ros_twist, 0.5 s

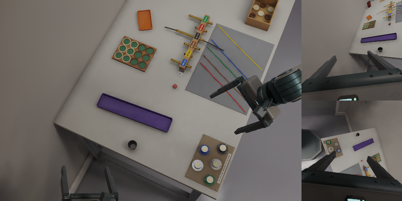R 498 -207 358, 39 29 -87, 92 -21 34, 128. L 726 220 296, 74 -39 -55, -65 -64 -41, 128. Base. Camera 407 215 1406, 27 -26 -93, -75 -66 -3

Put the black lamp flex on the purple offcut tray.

right_twist: {linear: {x: 0.020, y: -0.023, z: -0.018}, angular: {x: 0.00, y: 0.00, z: -0.07}}
right_gripper: {position: 0.125}
left_twist: {linear: {x: 0.000, y: 0.000, z: 0.000}, angular: {x: 0.00, y: 0.00, z: 0.00}}
left_gripper: {position: 0.128}
cmd_vel: {linear: {x: 0.000, y: 0.000}, angular: {z: 0.000}}
